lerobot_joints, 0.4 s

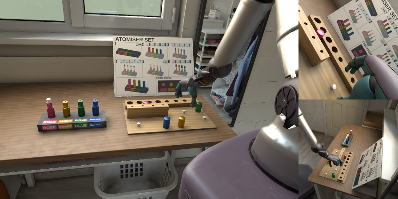R joints 34 48 7 108 -43 -21 5, 552 -192 76, 12 -15 -98, 99 13 10, 64, tips 15 9 125, 24 89 126, 7 87 125, -10 40 66, -21 39 59. Torso joints 678. Camera -31 339 479, 76 -45 -47, -48 -87 7
{"j1.pos": 33.8, "j2.pos": 47.9, "j3.pos": 6.6, "j4.pos": 107.9, "j5.pos": -43.2, "j6.pos": -20.8, "j7.pos": 4.7, "grip.pos": 67, "thumb_x.pos": 15.0, "thumb_y.pos": 8.8, "thumb_z.pos": 124.8, "index_x.pos": 23.7, "index_y.pos": 89.4, "index_z.pos": 125.7, "middle_x.pos": 6.6, "middle_y.pos": 86.9, "middle_z.pos": 125.3, "ring_x.pos": -9.8, "ring_y.pos": 40.3, "ring_z.pos": 66.0, "little_x.pos": -21.1, "little_y.pos": 38.8, "little_z.pos": 59.3, "t1.pos": 678.1}

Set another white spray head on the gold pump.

{"j1.pos": 42.8, "j2.pos": 51.9, "j3.pos": 16.3, "j4.pos": 104.0, "j5.pos": -49.9, "j6.pos": -13.2, "j7.pos": 15.4, "grip.pos": 33, "thumb_x.pos": 14.9, "thumb_y.pos": 24.8, "thumb_z.pos": 124.5, "index_x.pos": 23.5, "index_y.pos": 70.6, "index_z.pos": 125.5, "middle_x.pos": 6.5, "middle_y.pos": 67.7, "middle_z.pos": 125.4, "ring_x.pos": -9.9, "ring_y.pos": 40.4, "ring_z.pos": 65.9, "little_x.pos": -20.7, "little_y.pos": 38.8, "little_z.pos": 59.3, "t1.pos": 678.1}
